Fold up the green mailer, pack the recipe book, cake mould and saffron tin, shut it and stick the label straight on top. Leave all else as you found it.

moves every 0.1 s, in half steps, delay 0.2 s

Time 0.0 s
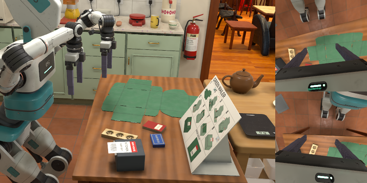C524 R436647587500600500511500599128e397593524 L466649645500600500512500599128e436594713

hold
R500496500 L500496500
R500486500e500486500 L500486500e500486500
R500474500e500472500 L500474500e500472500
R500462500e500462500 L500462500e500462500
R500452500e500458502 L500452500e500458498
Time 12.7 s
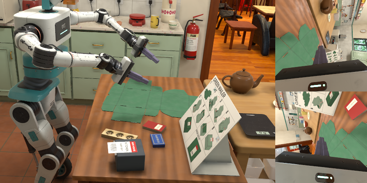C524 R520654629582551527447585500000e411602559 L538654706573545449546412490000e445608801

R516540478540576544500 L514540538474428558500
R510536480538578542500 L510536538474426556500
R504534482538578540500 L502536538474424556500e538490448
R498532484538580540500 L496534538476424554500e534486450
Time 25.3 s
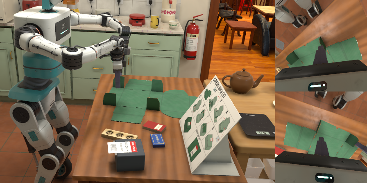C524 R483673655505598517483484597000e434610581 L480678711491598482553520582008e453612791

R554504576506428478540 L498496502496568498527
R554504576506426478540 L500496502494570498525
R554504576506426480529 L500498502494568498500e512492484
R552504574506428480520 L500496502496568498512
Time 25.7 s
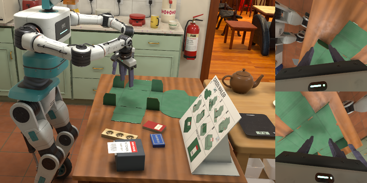C524 R495674672508596525432487572079e441611595 L480677711483598486587521544077e455612788

R546504566504436480500 L500496504496560498500
R540502554504448482500 L500496502496550500503
R526502538504464488500 L500498502498534500500
R514502520502480494500 L500500500500518498500
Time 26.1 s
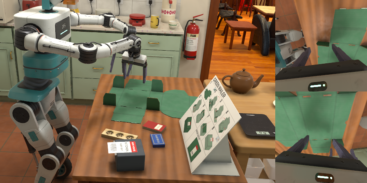C524 R505674687506595532404496529107e447613612 L480677712479597491598521497098e458611784

L500500500500508498500
R502500502500500498503
hold
hold
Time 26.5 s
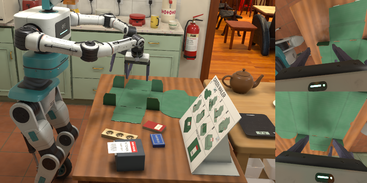C524 R508675691505594534401499515107e447613619 L480676712478597493597521484098e459611783

hold
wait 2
R502548498e498516504 L502520500
R506594496 L502538498
R506604496 L504546498
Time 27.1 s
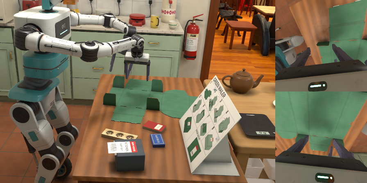C524 R508675691505594534401500516110e447613619 L480676712478597493597521484098e459611783

R504586498 L502546498
R502568498 L502544498500498500500
R500550500 L504542498
R500530500 L516530496
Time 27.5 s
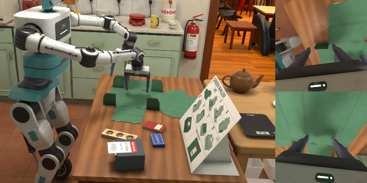C524 R509695690505594534401499516110e446622623 L481686712478597493597521484098e459615782

R498530498498498500500 L526518496
L528500498498500498500
L526484498498500496495
L534474498498500492500
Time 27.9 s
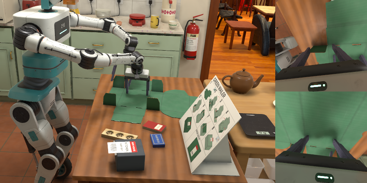C524 R509698690506594535401500516109e445624624 L483692711478597493597521485099e459618779

L536468494498500490490
L542466494498498488500
L548468492498498486495
L550474492498500484500
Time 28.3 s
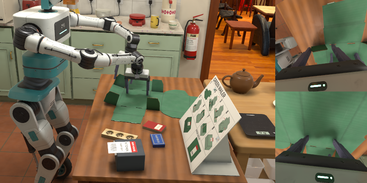C524 R509698690506594534401500516109e445624624 L487687711480598493597518484092e460616779

L552478494498500484494
L552484494498500484500e504484496
L550490492496500484495e504486496
L548498490496500488500
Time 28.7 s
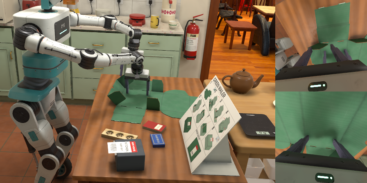C524 R509698690506594535401500516109e445624624 L496680709489599492598509485083e461613777

L546506490498498492500
L544514490
L540518492
L528520496
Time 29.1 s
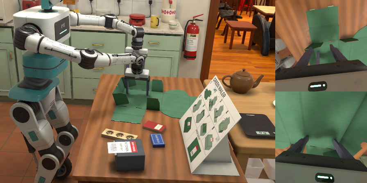C524 R509698690506594534401500516109e445624624 L505679707497599490599501485078e463611775

R496520498 L516518498
R496476500
R496422498498498500460e510458474
R490380490500500498460e512440454
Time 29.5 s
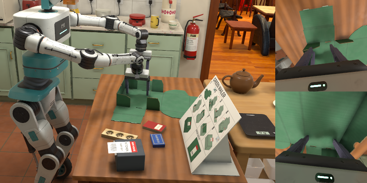C524 R509698690506594534401500516109e445624624 L510681706498599489599501485078e464613770

R472386482500500500460e506444444
R446432488
R422480496500500502460
R410502500500500502463
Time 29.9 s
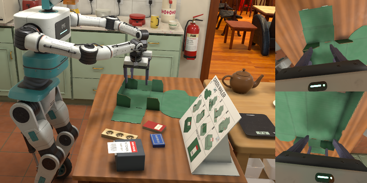C524 R506678688506594533401501516098e447614615 L511682706498599489599501485078e464613770

R414514504
R448554516
R486590526500498504460e498538520
R500570520 L500510502
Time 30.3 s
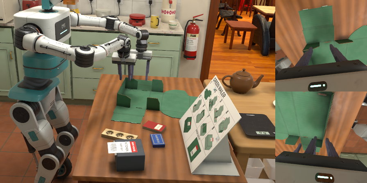C524 R488676688507594533401502516039e444615602 L511682706498599489599501485078e464613770

R502524508
hold
R496506504500498500500
hold
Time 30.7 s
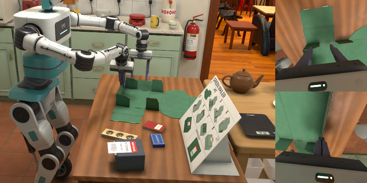C524 R487687691506594534401500516003e444620605 L511681706497599490599501485078e464613770

hold
L500476500
L510448500500500494500
L554460494498500480500
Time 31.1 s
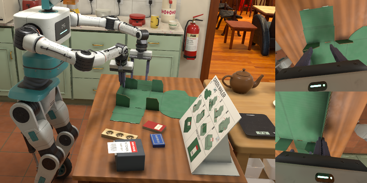C524 R487687691506594534401500516002e444620605 L511681706497599490599501485078e464613770

R498506500 L598494488494500466520e506490488
L620514483494500460500
L616522484494502462500
L574564490498500486500
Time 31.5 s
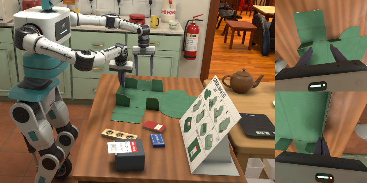C524 R487687691506594534401501516002e443620605 L522675705511599488598488485078e465609769

L528602496502500510500
L494582500502500512500
L478536504500500504500
L476500508500500502500
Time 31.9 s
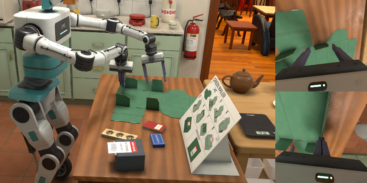C524 R487687691506594534401501516002e443620605 L538688703521597487596477485098e467616760

L474486506500500506496
L472478504502500510500
L468472504502500510491
L464468502502500510500e498478516
